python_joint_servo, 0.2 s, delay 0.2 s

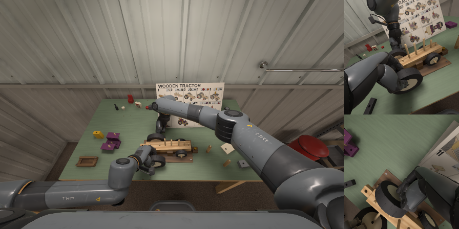R joints 65 10 -77 52 94 -74 46, 494 86 885, -83 12 -54, 56 20 -81, 0, tips 23 44 80, 24 48 124, 6 44 75, -13 40 67. L joints 19 71 -83 140 -16 -59 109, 341 94 929, 0 -28 -96, -100 -1 0, 20, tips 17 -29 123, 25 -66 124, 6 -66 124, -14 -65 121. Torso joints 776. Base. Head 0 50. Camera 127 0 1527, 64 0 -77, 0 -100 0
right.servo_j([1.142, 0.170, -1.340, 0.912, 1.649, -1.300, 0.810])
right.gripper.move(0.000)
right.move_thumb(0.023, 0.044, 0.080)
right.move_index(0.024, 0.048, 0.124)
right.move_middle(0.006, 0.044, 0.075)
right.move_ring(-0.013, 0.040, 0.067)
left.servo_j([0.326, 1.233, -1.443, 2.437, -0.280, -1.034, 1.899])
left.gripper.move(0.020)
left.move_thumb(0.017, -0.029, 0.123)
left.move_index(0.025, -0.066, 0.124)
left.move_middle(0.006, -0.066, 0.124)
left.move_ring(-0.014, -0.065, 0.121)
torso.move(0.776)
base.move(0.000, 0.000, 0.000)
head.move(0.002, 0.873)

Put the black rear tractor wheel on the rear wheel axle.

right.move_thumb(0.024, 0.044, 0.080)
right.move_index(0.024, 0.047, 0.124)
right.move_middle(0.006, 0.043, 0.075)
left.servo_j([0.329, 1.237, -1.439, 2.434, -0.276, -1.022, 1.897])
left.gripper.move(0.006)
left.move_thumb(0.020, -0.058, 0.112)
left.move_index(0.024, -0.049, 0.119)
left.move_middle(0.006, -0.059, 0.122)
left.move_ring(-0.014, -0.060, 0.119)
